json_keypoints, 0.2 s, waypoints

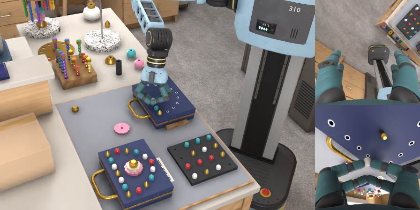R 480 -299 72, 34 7 -94, -20 98 0, 8, tips 19 -12 109, 19 13 109, -19 6 109, -19 -6 109. L 474 234 343, 0 0 -100, 0 -100 0, 112, tips 19 66 131, 19 -66 131, -19 -66 131, -19 66 131. Base. Camera 1408 128 920, -71 -31 -64, -42 90 3
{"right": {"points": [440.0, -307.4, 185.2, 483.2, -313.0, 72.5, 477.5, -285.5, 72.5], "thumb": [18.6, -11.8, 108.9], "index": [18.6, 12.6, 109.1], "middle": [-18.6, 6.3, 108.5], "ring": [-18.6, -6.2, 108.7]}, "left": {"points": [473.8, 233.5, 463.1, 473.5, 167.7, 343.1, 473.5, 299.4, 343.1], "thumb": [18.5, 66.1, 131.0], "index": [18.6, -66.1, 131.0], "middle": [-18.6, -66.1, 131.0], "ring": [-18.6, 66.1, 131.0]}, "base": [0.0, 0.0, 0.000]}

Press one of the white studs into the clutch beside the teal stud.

{"right": {"points": [440.5, -307.3, 181.5, 482.9, -309.2, 68.8, 478.9, -289.6, 68.8], "thumb": [18.6, -8.9, 107.1], "index": [18.6, 8.6, 106.7], "middle": [-18.6, 3.9, 107.0], "ring": [-18.6, -3.7, 107.2]}, "left": {"points": [474.1, 233.4, 463.0, 473.8, 167.7, 343.0, 473.8, 299.4, 343.1]}, "base": [0.1, -0.1, 0.000]}
